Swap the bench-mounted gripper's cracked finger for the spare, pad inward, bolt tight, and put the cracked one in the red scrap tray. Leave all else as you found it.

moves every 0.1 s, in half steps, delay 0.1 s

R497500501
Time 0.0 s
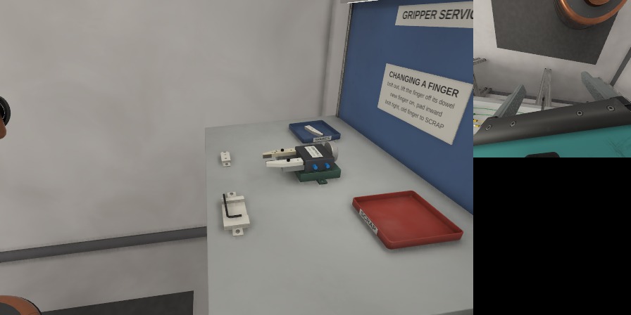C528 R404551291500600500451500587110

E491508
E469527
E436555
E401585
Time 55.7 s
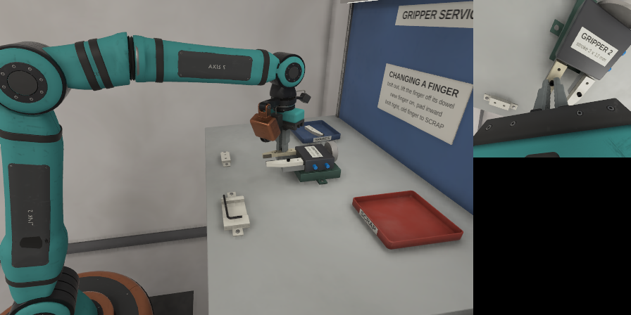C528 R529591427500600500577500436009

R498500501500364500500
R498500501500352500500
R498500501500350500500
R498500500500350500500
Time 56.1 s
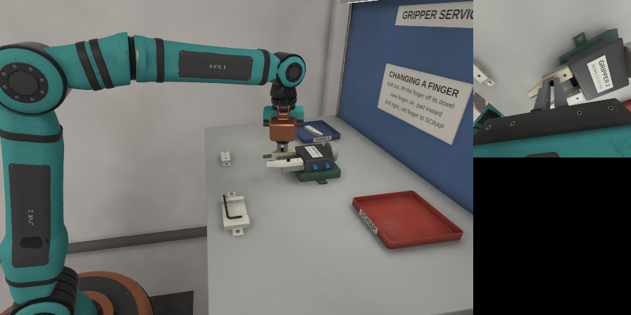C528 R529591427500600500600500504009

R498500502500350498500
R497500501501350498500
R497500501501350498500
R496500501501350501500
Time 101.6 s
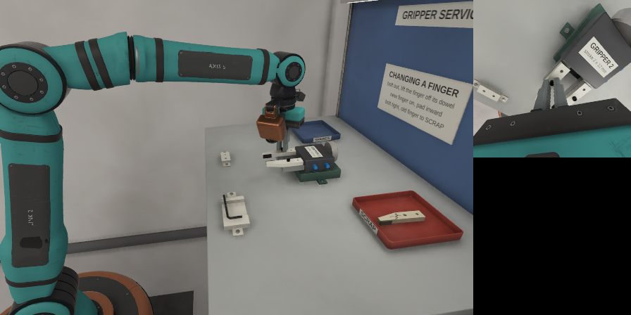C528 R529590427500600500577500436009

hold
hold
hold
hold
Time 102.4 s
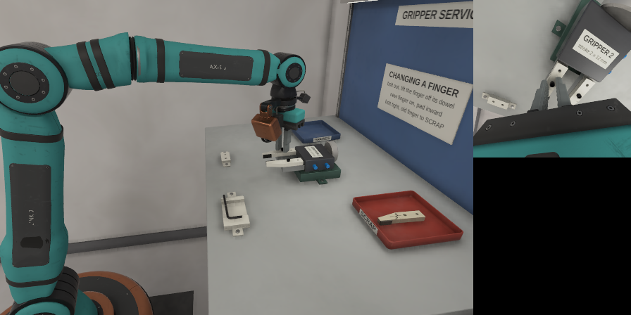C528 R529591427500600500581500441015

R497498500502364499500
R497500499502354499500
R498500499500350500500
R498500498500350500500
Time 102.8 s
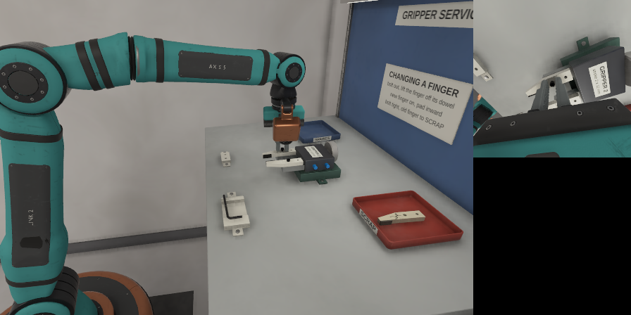C528 R529591427500600500599500514015

R498500500500350500500
R498500499501350498500
R498500499501350498500
R497500500501350499500
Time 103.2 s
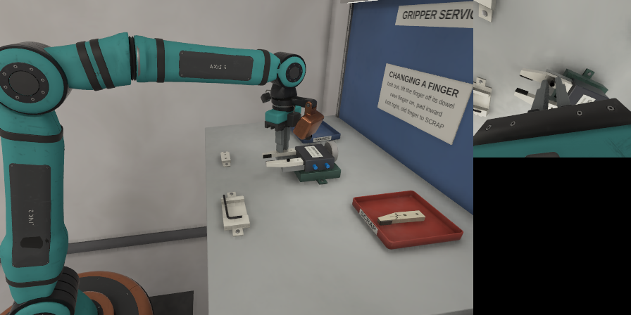C528 R529591427500600500556500583015

R497500499500350500500
R498502501500350500500
R498502500500350500500
R498500500500350500500
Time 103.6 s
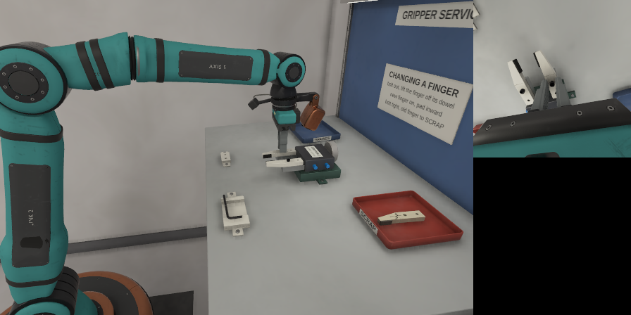C528 R529591427500600500477500597015

R498500500500350500500
R498500499501350498500
R498500499503350500500
R499500498501348502500
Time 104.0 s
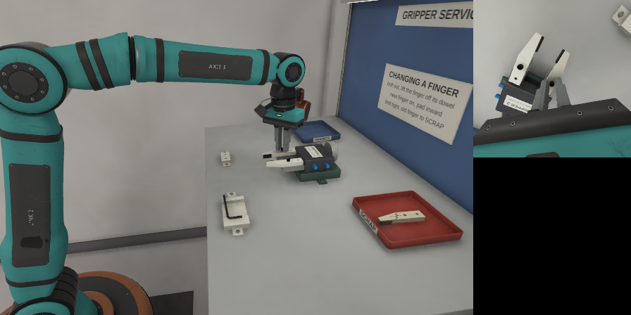C528 R529591427500600500412500548015

R497500499500348500500
R498502501500350500500
R498500500500350500500
R498500500500350500500
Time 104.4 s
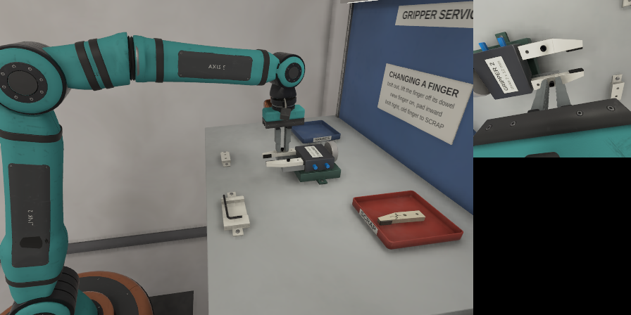C528 R529591427500600500406500467015

R498500499500350500500
R498500499500350500500
R497500500500350500500
R498500501500358500500
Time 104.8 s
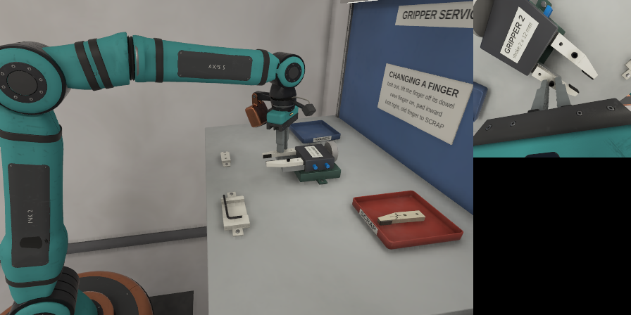C528 R529591427500600500461500408015

R498502501500396500500
R498502500500440500500
hold
R498500500
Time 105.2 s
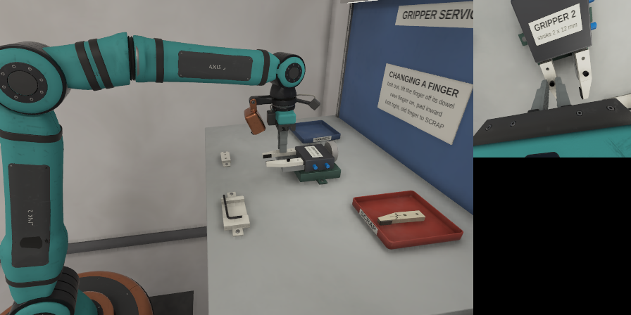C528 R529591427500600500506500400015

hold
hold
R498500500498518500485
R498500500498538500500
R498500500498576500500
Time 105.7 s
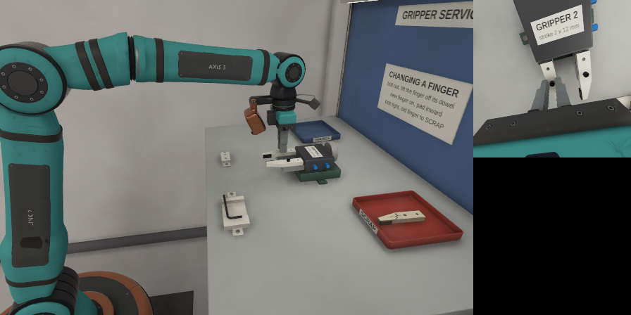C528 R529591427500600500503500400009

R498500500500610500500
R498500500500636498500
R499500498499646498500
R499500498499648498500
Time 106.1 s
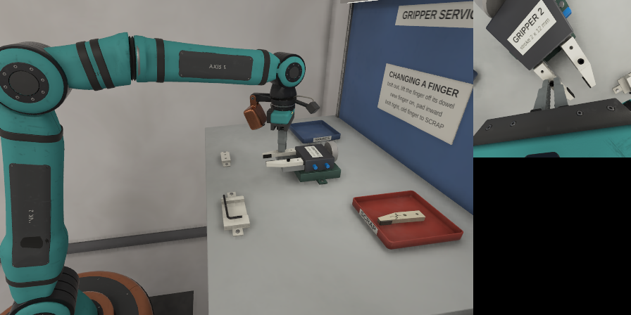C528 R529591427500600499446499416009

R499500498502650499500
R498500499501650498500
R498500499501650498500
R498500499501650498500
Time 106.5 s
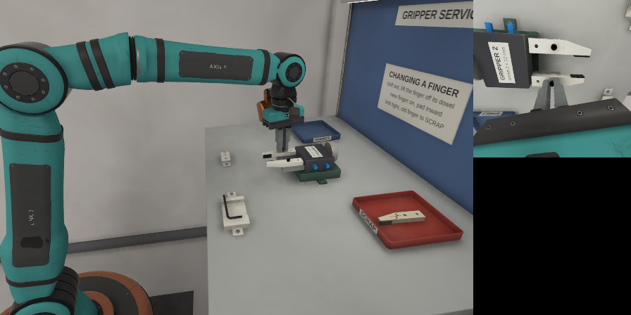C528 R529591427500600500402499483009

R498502500500650498500
R498502498500650498500
R497502499499650498500
R497502499499650498500
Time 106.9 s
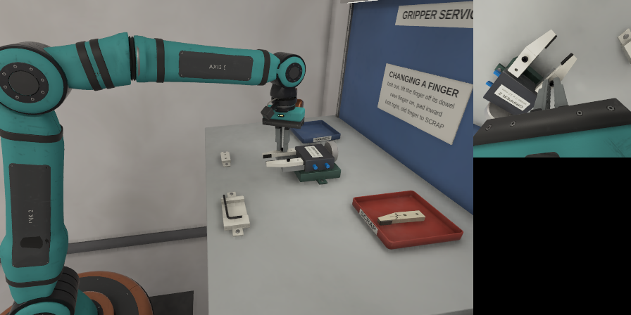C528 R529591427500600500421500561009

R499502499499650499500
R498502499500650500500
R498502499500650500500
R498502500500652500500
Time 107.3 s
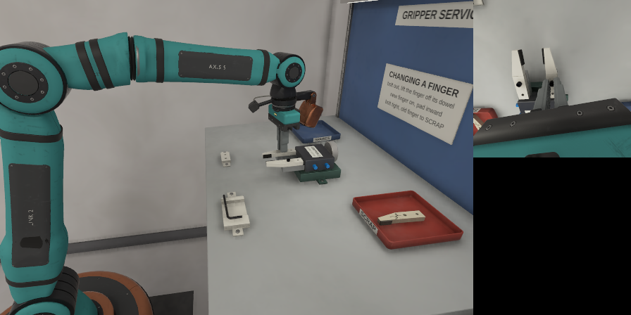C528 R529591427500600500492500600009

R498502500498652500500
R498502499498650500500
R497502499498650501500
R497502500500650500500
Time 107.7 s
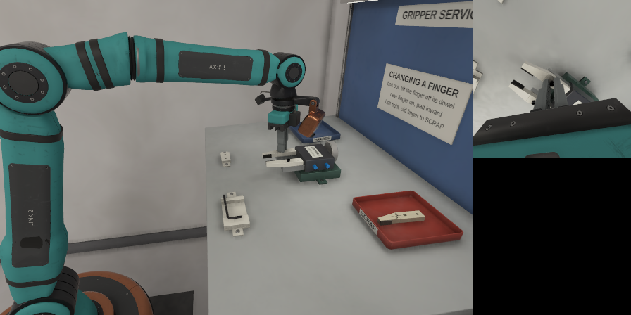C528 R529591427500600500569500572009

R497502500498650499500
R498502499498650499500
R498502499500650500500
R498502500500650500500
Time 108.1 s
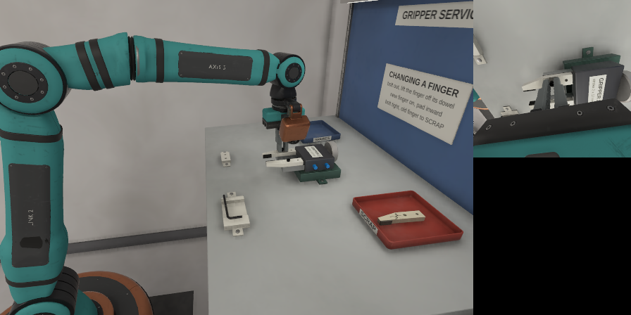C528 R529591427500600499600500498009

R498502500500644500500
R498502501500604500500
R497502499500560500500
hold
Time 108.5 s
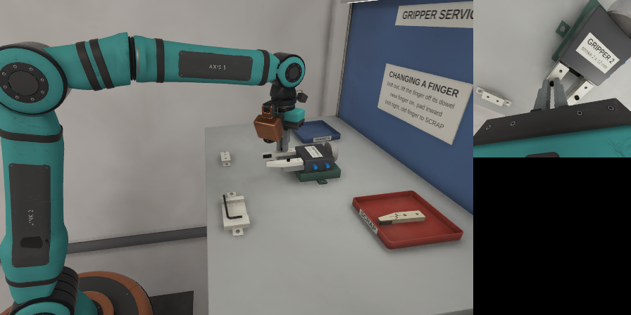C528 R529591427500600499573500432009

hold
hold
hold
R499502499500484500510
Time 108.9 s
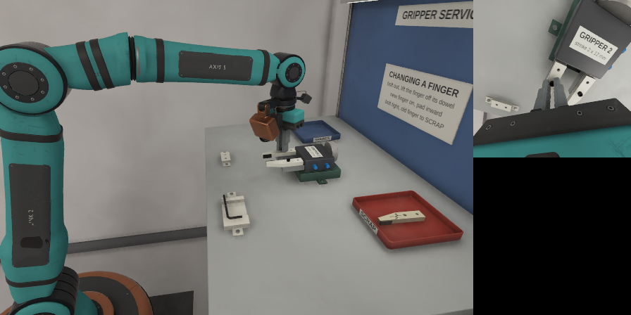C528 R529591427500600499569500428009

R499502499500462500506
R499502499500424500500
R499500501500390500500
R498498501500366500500
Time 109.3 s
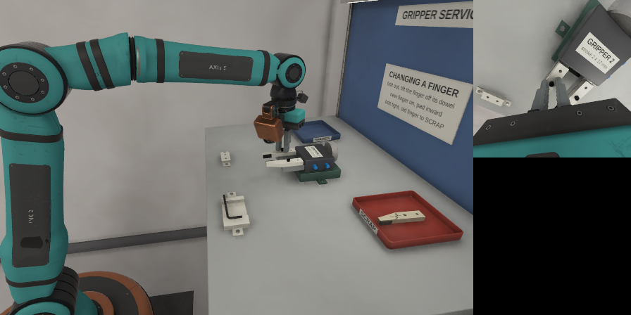C528 R529591427500600499589500454015

R498498501500354500500
R498500501500350500500
R498500500500350500500
R498500500500350500500
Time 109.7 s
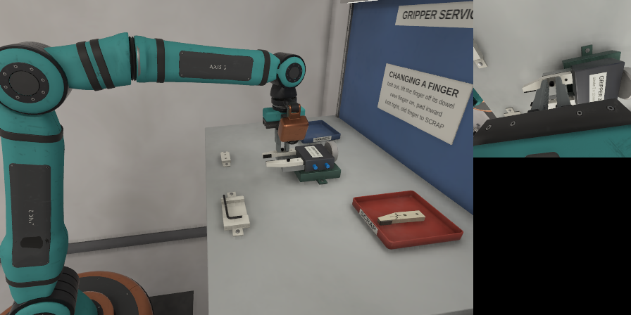C528 R529591427500600499594500533015

R496500499500350500500
R497500498500350500500
R497500500500350500500
R497500499500350500500
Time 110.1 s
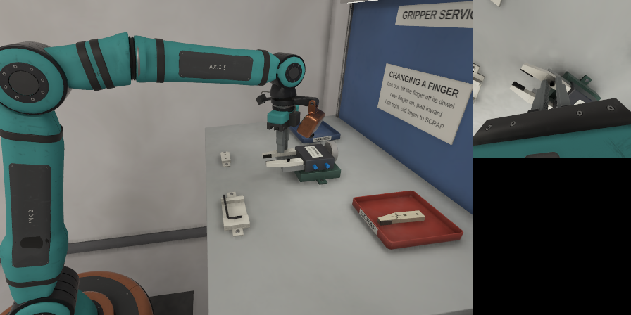C528 R529591427500600499539501592015

R498500501500350500500
R498500500500350502500
R498500500500348502500
R498500500502348500500
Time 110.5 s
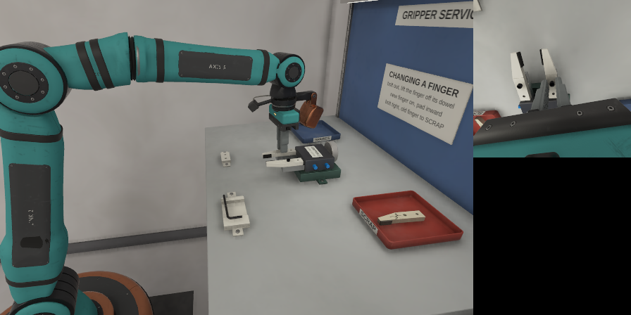C528 R529591427500600499458501591015

R498500499502350501500
R498500499502350501500
R499500498500350500500
R497500499500350500500
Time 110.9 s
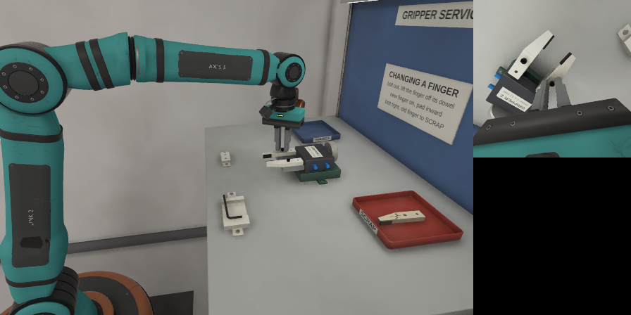C528 R529591427500600499404500529015

R498500499500350500500
R498500500500350502500
R498500500500350502500
R500500500499350502500
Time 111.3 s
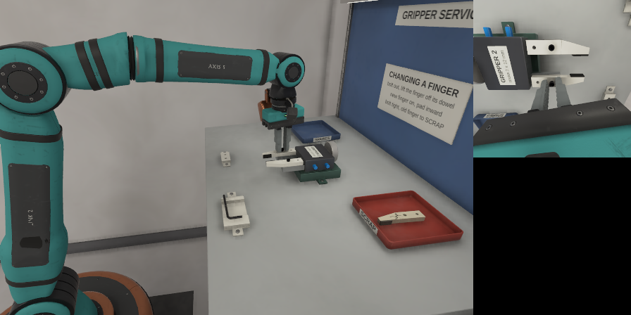C528 R529591427500600500414500449015

R498500499500350500500
R497500500500350500500
R497502500500356500500
R498500501500396500500
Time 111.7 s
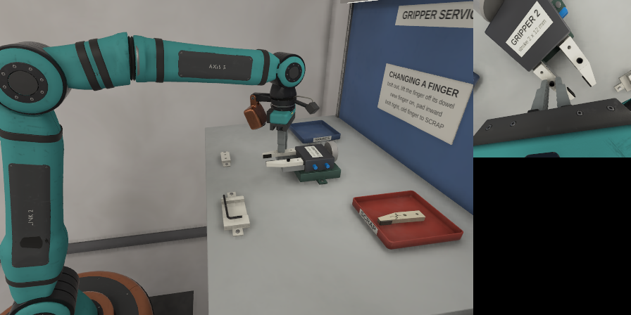C528 R529591427500600500480500402015

R498500500500440500500
hold
hold
hold
